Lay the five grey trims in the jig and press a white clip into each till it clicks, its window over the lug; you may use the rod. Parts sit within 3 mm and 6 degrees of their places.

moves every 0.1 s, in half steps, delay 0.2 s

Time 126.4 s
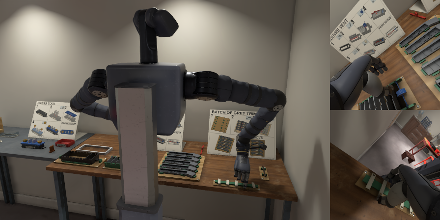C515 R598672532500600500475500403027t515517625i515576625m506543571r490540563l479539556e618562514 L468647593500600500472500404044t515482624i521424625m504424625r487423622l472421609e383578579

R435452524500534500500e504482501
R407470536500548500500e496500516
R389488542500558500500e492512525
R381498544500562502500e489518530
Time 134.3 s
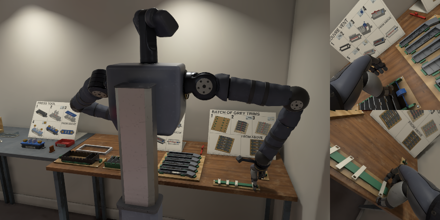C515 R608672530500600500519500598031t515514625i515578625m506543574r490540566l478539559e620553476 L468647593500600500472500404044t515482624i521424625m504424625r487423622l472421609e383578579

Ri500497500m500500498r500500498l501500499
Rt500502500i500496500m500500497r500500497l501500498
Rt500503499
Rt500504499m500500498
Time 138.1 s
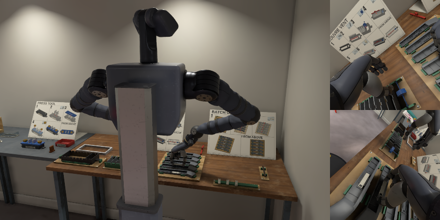C515 R516667577500600500403500525027t515517624i515575626m506543571r491541563l479539556e599584534 L468647593500600500472500404044t515482624i521424625m504424625r487423622l472421609e383578579

R500508500
R500504500
R500502500
hold
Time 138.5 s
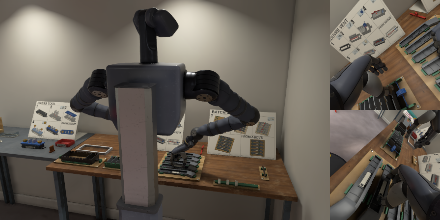C515 R516670577500600500403500525027t515517624i515575626m506543571r491541563l479539556e598585534 L468647593500600500472500404044t515482624i521424625m504424625r487423622l472421609e383578579

hold
Rt500501500i500498500
Rt500499500i500499500 L500498500
Rt500498500i500502500
Rt500497500i500503500
Rt500497500i500505500
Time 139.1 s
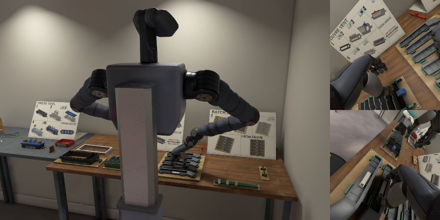C515 R516670577500600500403500525028t515516624i515576626m506543571r491541563l479539556e598585534 L468647593500600500472500404044t515482624i521424625m504424625r487423622l472421609e383578579

Rt500497500i500505500m500500501r500500501l500500501
Rm500500502r500500502l500500502
Rm500500503
Rr499500502l500500502
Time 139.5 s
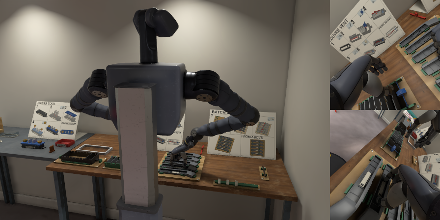C515 R516670577500600500403500525034t515513624i515580626m506543571r491541563l479539557e598585534 L468647593500600500472500404044t515482624i521424625m504424625r487423622l472421609e383578579

hold
Rr500499501
Rm500500501
R500486498500502500500
R505460497
R524450487500516500500
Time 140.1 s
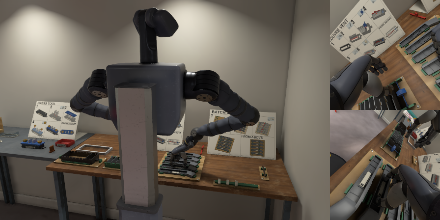C515 R516670577500600500403500525036t515512624i515582626m506543574r490540566l478539559e598585534 L468647593500600500472500404044t515482624i521424625m504424625r487423622l472421609e383578579

R555458468500536500500
R582476450500552500500
R596490443500560500500
R598498441500564500500
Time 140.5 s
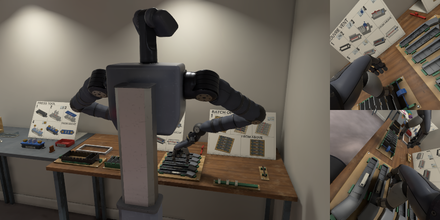C515 R522661574500600500407500537036t515512624i515582626m506543574r490540566l478539559e605581526 L468647593500600500472500404044t515482624i521424625m504424625r487423622l472421609e383578579

R596500443500564500500
R593500444500562500500
R596502443500562500500
R598502443500564500500
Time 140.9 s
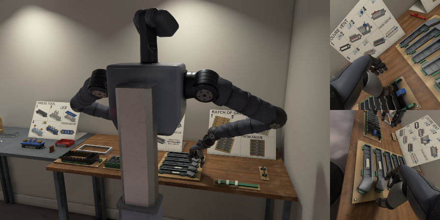C515 R542660562500600500434500575036t515512624i515582626m506543574r490540566l478539559e615577499 L468647593500600500472500404044t515482624i521424625m504424625r487423622l472421609e383578579

R598502443500564500500
R598502443500564500500
R596502443500564500500
R591506446500560500500
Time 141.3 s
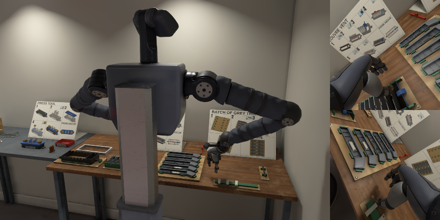C515 R563660550500600500474500597036t515512624i515582626m506543574r490540566l478539559e617566480 L468647593500600500472500404044t515482624i521424625m504424625r487423622l472421609e383578579

R586514450500556498500
R569526461499546498500
R539536476498528500500e498514500
R515532489500512500500
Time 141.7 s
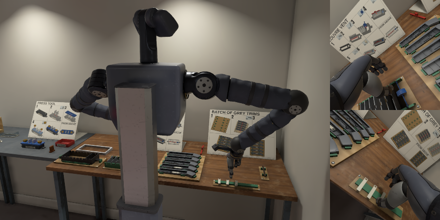C515 R585662537500600500522500598036t515512624i515582626m506543574r490540566l478539559e619555475 L468647593500600500472500404044t515482624i521424625m504424625r487423622l472421609e383578579

R505516497
hold
hold
hold
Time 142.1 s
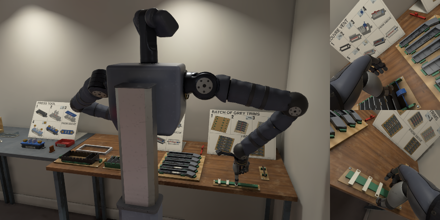C515 R588667535500600500530500595036t515512624i515582626m506543574r490540566l478539559e618558475 L468647593500600500472500404044t515482624i521424625m504424625r487423622l472421609e383578579

R500510502
R500522502
R500526502
R500522500
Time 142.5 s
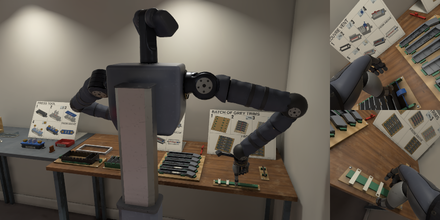C515 R588669535500600500530500595036t515512624i515582626m506543574r490540566l478539559e618559474 L468647593500600501472501404044t515482624i521424625m504424625r487423622l472421609e383578579

R500512500 L500500500
hold
hold
hold
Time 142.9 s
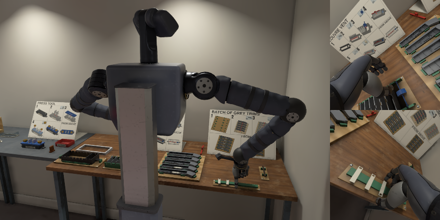C515 R588672535500600500530500595036t515512624i515582626m506543574r490540566l478539559e617563474 L468647593500600500472500404044t515482624i521424625m504424625r487423622l472421609e383578579

Rt500505500i500495500
hold
Rt500505500i500495500
Rt500504500i500496500
Rt500502500i500496500m500500499r500500499
Rm500500498r500500498l500500498
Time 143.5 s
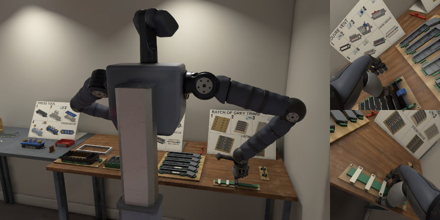C515 R588672535500600500530500595029t515516624i515577626m506543574r490540566l478539559e617563474 L468647593500600500472500404044t515482624i521424625m504424625r487423622l472421609e383578579

Rt501503500i501496500m500500497
Ri501496499r500501498
Rt500504499m500500498l501500499
hold
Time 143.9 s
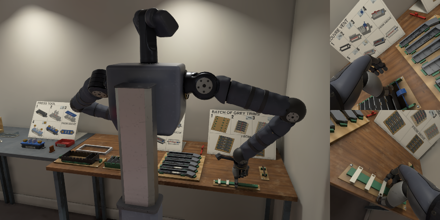C515 R588672535500600500530500595028t515516625i515576626m506543572r490540564l478539558e617563474 L468647593500600500472500404044t515482624i521424625m504424625r487423622l472421609e383578579

hold
Rt500499501i499502501m500500504r500499503l500500502
Rt500499501
R500486500
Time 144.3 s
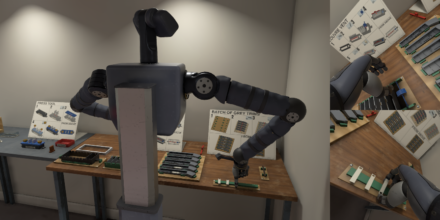C515 R588672535500600500530500595023t515520624i515573625m506543571r490541564l479539557e617563474 L468647593500600500472500404044t515482624i521424625m504424625r487423622l472421609e383578579

R498460501500498500500l500500501
R484444515500488500500
R476458521500482500500
R485482513
